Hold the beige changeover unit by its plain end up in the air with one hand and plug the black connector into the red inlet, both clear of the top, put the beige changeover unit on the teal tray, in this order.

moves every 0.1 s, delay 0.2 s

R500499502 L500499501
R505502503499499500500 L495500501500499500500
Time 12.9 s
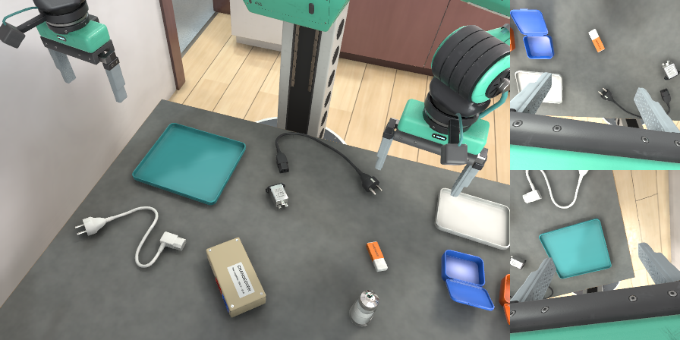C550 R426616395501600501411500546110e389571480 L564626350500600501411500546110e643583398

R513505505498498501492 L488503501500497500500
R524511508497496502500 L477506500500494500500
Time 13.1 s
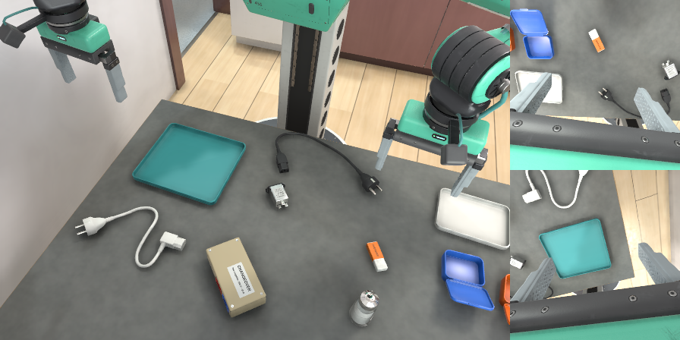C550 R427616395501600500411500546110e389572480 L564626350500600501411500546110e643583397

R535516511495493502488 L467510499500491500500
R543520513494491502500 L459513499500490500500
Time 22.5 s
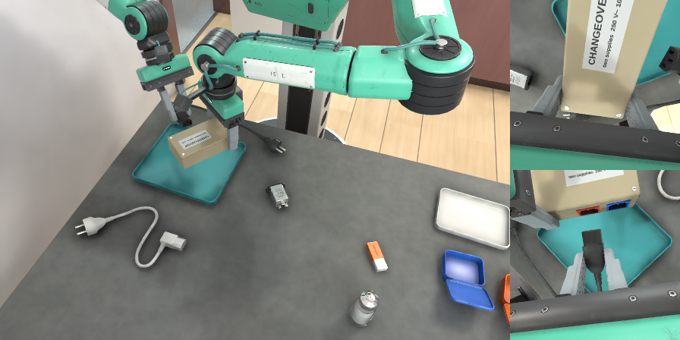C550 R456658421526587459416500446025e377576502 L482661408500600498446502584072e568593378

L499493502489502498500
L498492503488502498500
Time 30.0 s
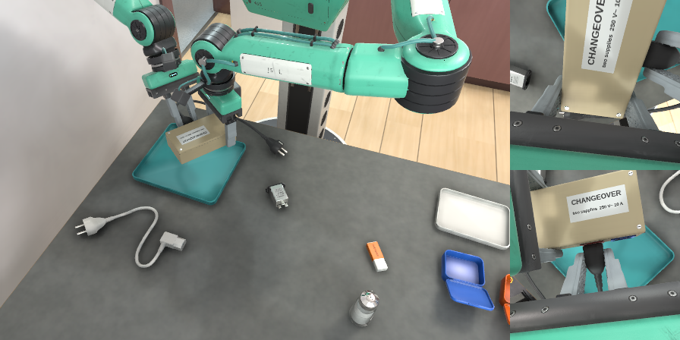C550 R461656414526588460415501447024e381575493 L481660410500600499448501585072e567593378

R502499500500500500500 L500498503500500502500
R501499501 L501498501500498501500
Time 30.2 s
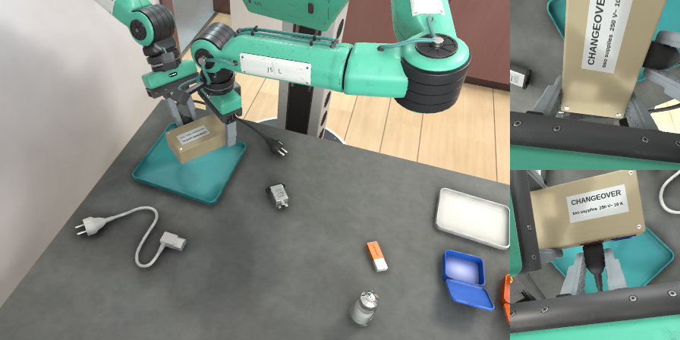C550 R461656414526588461415501447024e381574493 L481660410499600499447501585072e567593378

R500500502 L501498500499498501500
R500500502500501500500
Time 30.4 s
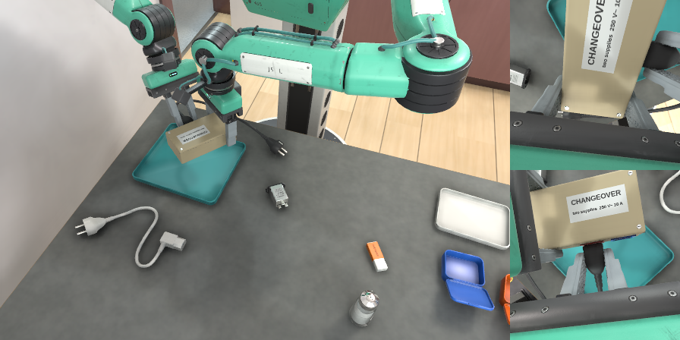C550 R461656414525589461415501447024e381574493 L481660410499600499447500585072e567593378

hold
R500499502 L501498499500498501500
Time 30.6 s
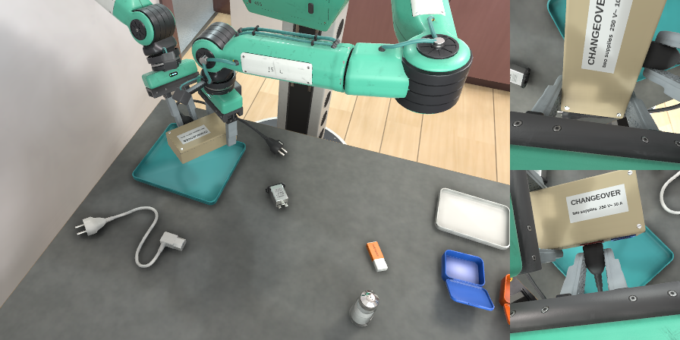C550 R461656414526588461416501446024e381574493 L481660411499600498446501584072e567593378

hold
hold
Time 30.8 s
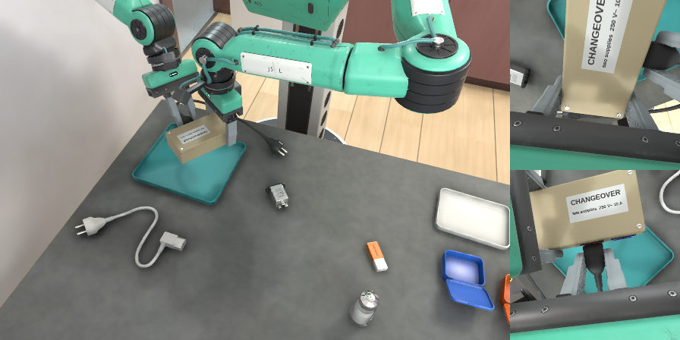C550 R461656414525589461415501447024e381574493 L481660411499600499446501584072e567593378

L501498500500499501500
R501500501500501499520 L500498501500500501500
hold
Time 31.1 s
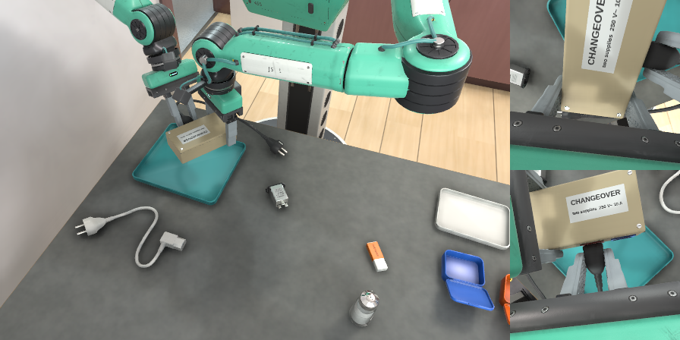C550 R461656414525589461415501447024e381574493 L481660411499600499446500584072e567593378

hold
R501499501499500500500
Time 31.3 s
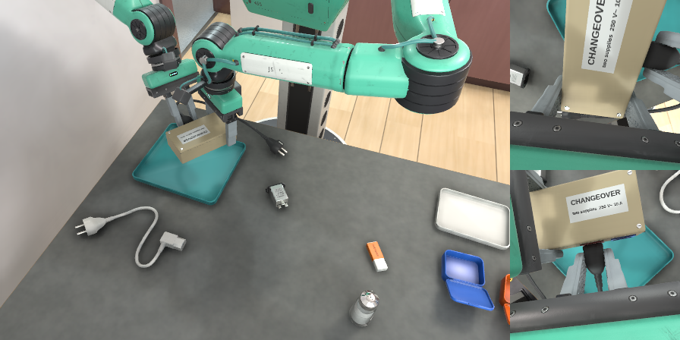C550 R461656414526588461415501447043e381575493 L481660411499600499446500584072e567593378

R501497501
R499490504e500491504
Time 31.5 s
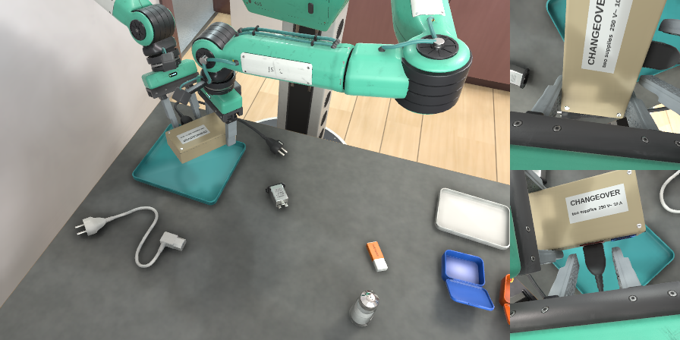C550 R461656414526588461415502447044e381575493 L481660411498600499446500584072e567593378

R496481507e498487510
R493468513
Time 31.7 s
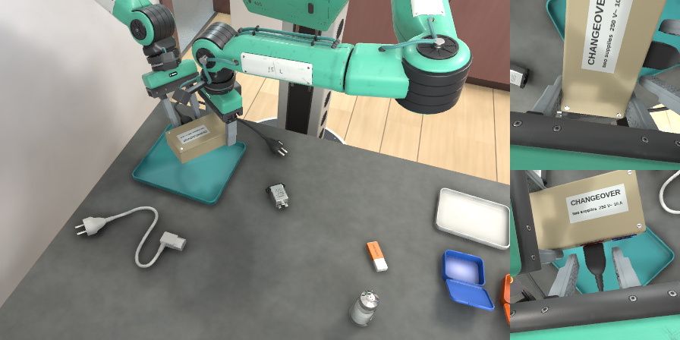C550 R461655414526588460415501447044e381573494 L480660411498600499446500584072e567593378

R490457518500500500505 L500499502
R485454525 L496504505500499500500
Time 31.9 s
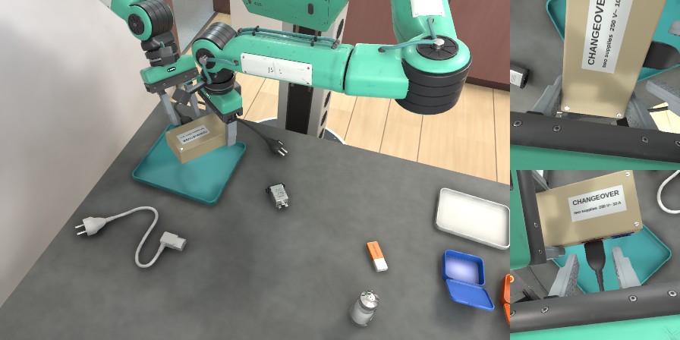C550 R460651416526588460415501447044e380570498 L481659411498600499446500584072e567593378

R482457530501500500505 L490510509500497500500
R480459533e491489549 L481520515501495500500
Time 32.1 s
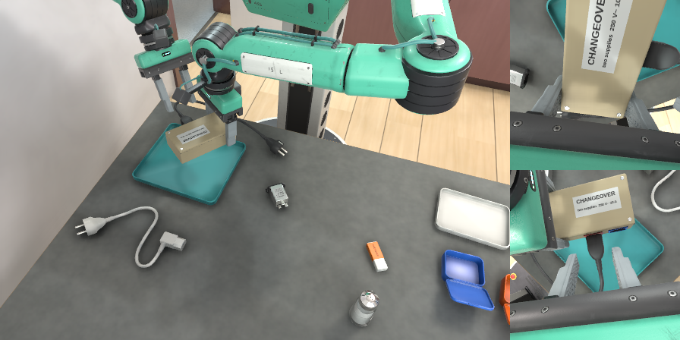C550 R457641420526588460415501447049e377566507 L480660411498600499446500584072e566594378

R479459534500500500504e493492552 L477529519501494500500
R480461533 L481536516501495500500
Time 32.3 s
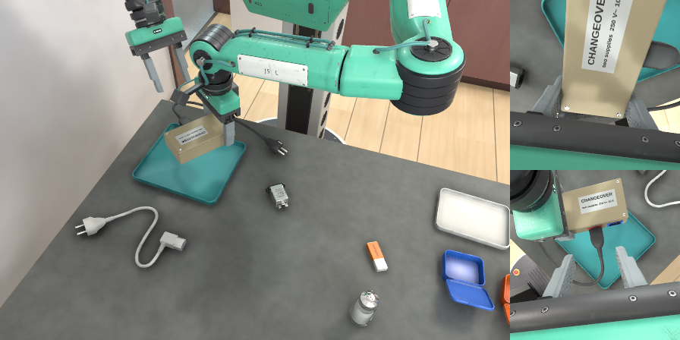C550 R453632427526588460415501447054e375564517 L478663413499600499444500583072e561597379

R482465531 L488539511500497500500
R487472523 L495534505e489519506
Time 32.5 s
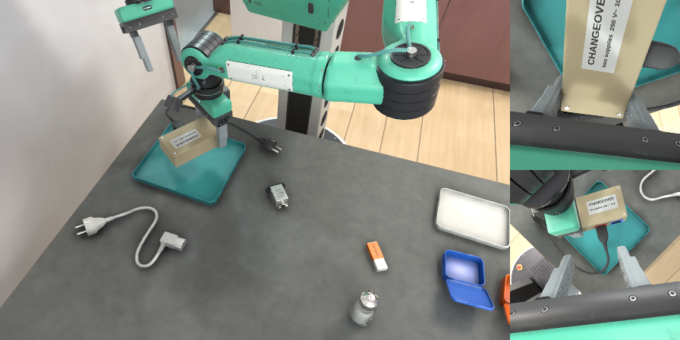C550 R448624434526588460415501447058e374563529 L472670417500600500440500580072e555602381

R492481515 L500526501e497513503
R497490508 L501516499e499509502
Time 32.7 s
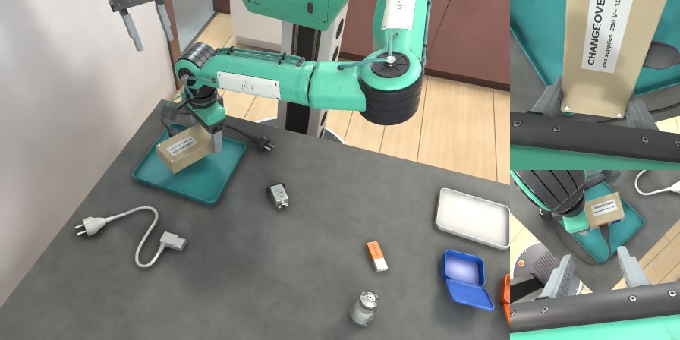C550 R444617440526588460415501447058e374564537 L470679419501600501439500579072e553606382

R500497503501500501503 L502510500e500506501
L501504501
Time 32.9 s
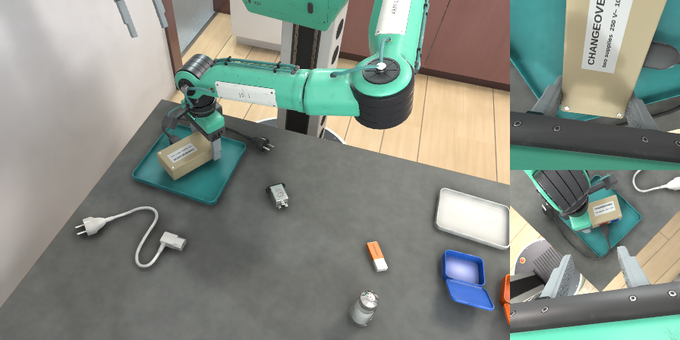C550 R443614443526588460415501447058e374565540 L470684419500600501439500579072e553608383

R501499500500500500500
hold
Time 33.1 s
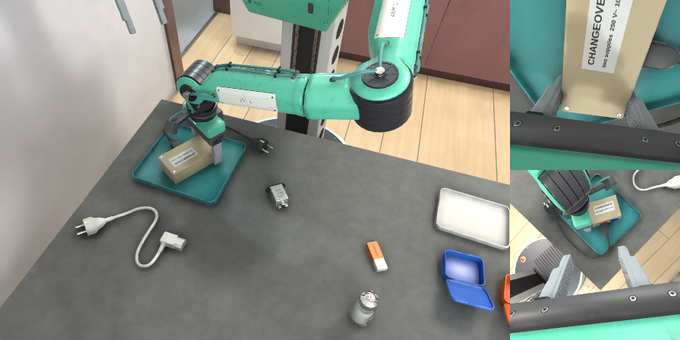C550 R443614443526588461415501447061e374565539 L470685419500600501439500579072e553608383

hold
hold
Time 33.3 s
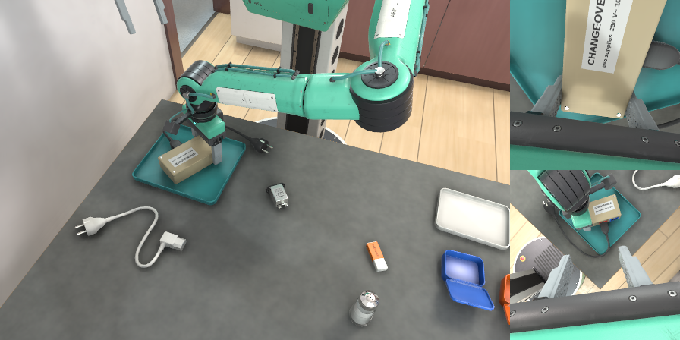C550 R443614443526588460415501447061e374565540 L470685419500600501439500579072e553608383

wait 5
L501502501500500500518
hold
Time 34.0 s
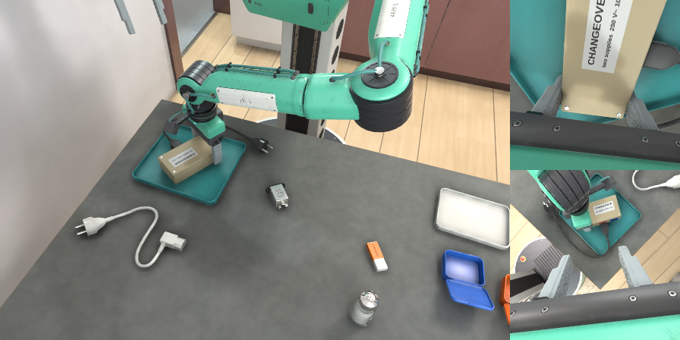C550 R443614443526588460415501447061e374565540 L470685419500600501439500579072e553608383

R501498500
hold
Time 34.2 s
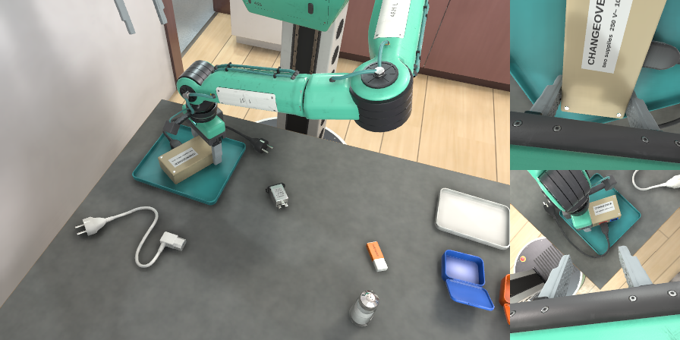C550 R443614443526588460415501447061e374565540 L470686419501600501439500579090e552609383

R502499500 L501496500
L501489500
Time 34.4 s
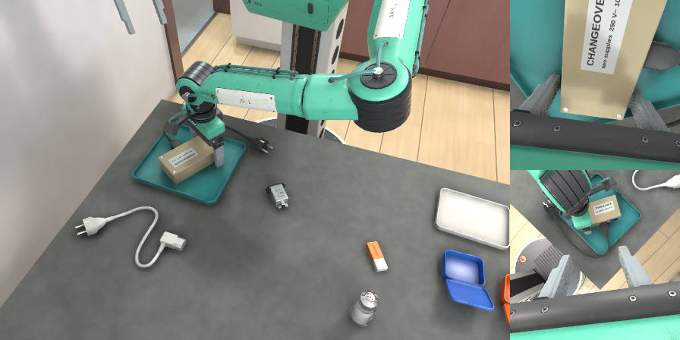C550 R443613443526588460415501447061e374565540 L470686419501600501439500579090e552609383

L501479501
L502469501
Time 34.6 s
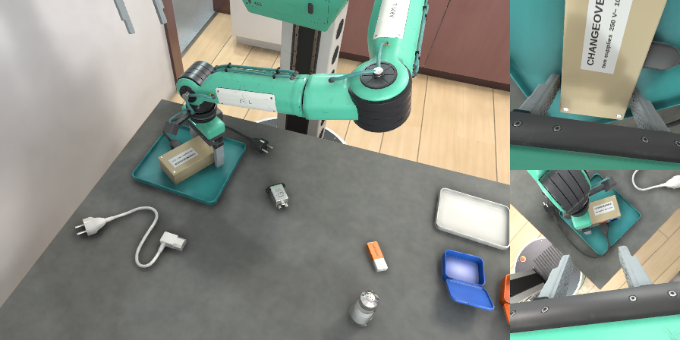C550 R443613443526588460415501447061e374565539 L470685419501600501439500579090e553608383

L502460500500500500504
L501455500e503476496
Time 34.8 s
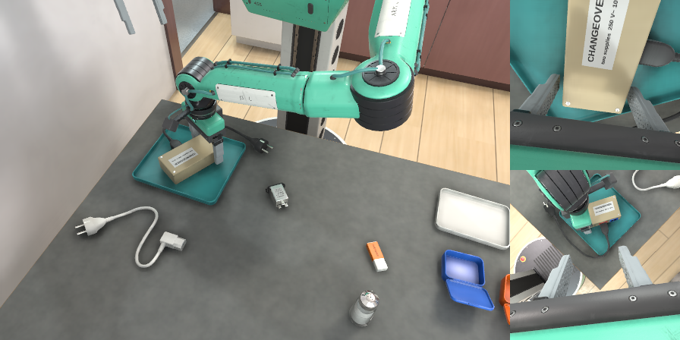C550 R443613443526588460415501447061e374565539 L470680419500600501439500579090e553605382

L501455500500500500507e501474497
L501459501e500476498
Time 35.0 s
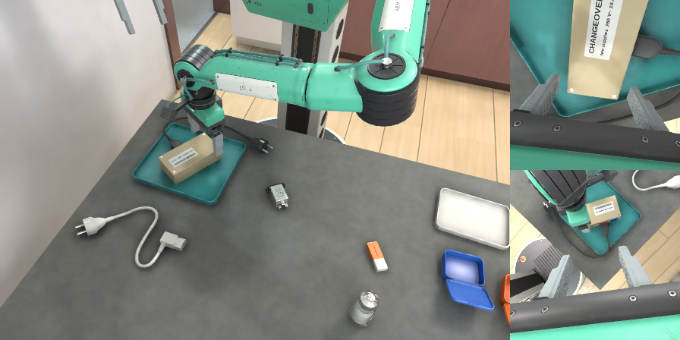C550 R443613443526588460415501447061e374565539 L470671419500600501439500579094e554600381

L501467501
L501475500
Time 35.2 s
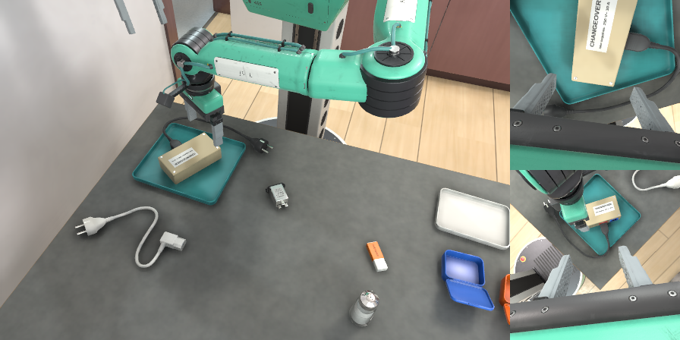C550 R443613443526588460415501447061e374565539 L470662419500600501439500579098e554595381

L501485500
hold
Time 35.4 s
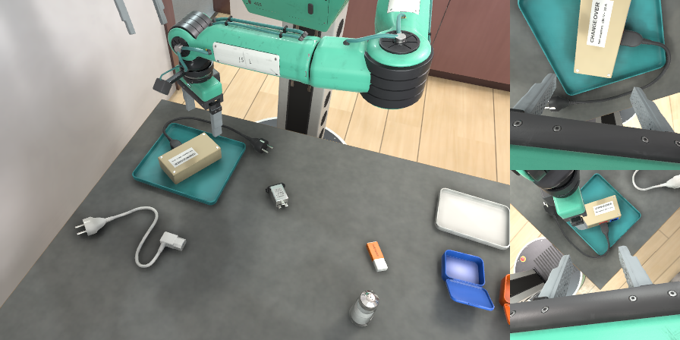C550 R443613443526588460415501447061e374565539 L470656419500600501439500579098e554592380

hold
hold
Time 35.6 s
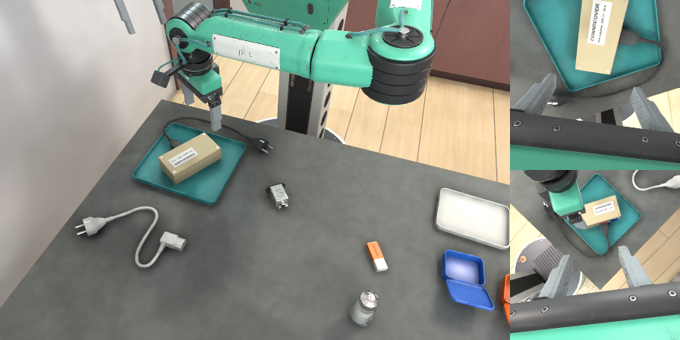C550 R443613443526588460415501447061e374565539 L470653419500600501439500579098e554591380

hold
hold
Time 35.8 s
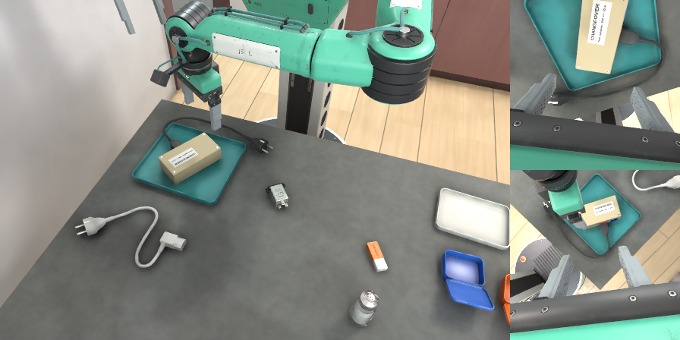C550 R443613443526588460415501447061e374565539 L470653419500600501439500579098e554591380

L502499501
hold
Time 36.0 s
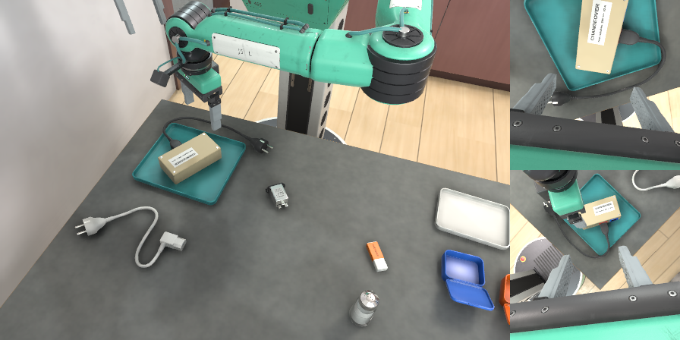C550 R443613443526588460415501447061e374565539 L470653419500600501439500579098e554591380

hold
hold
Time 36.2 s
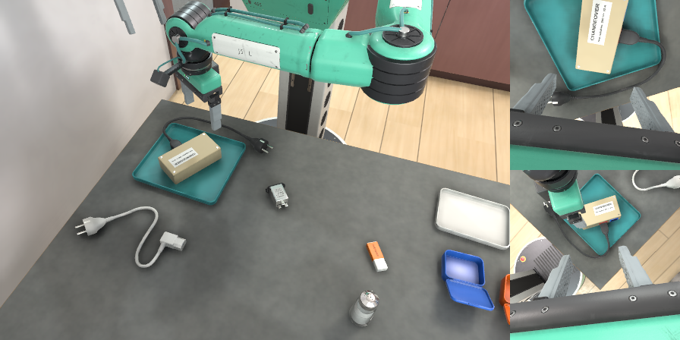C550 R443613443526588460415501447061e374565539 L470653419500600501439500579098e554591380

hold
hold
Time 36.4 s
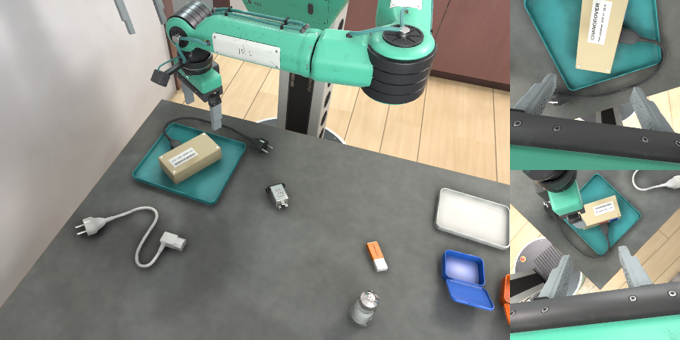C550 R443613443526588460415501447061e374565539 L470653419500600501439500579098e554591380

done
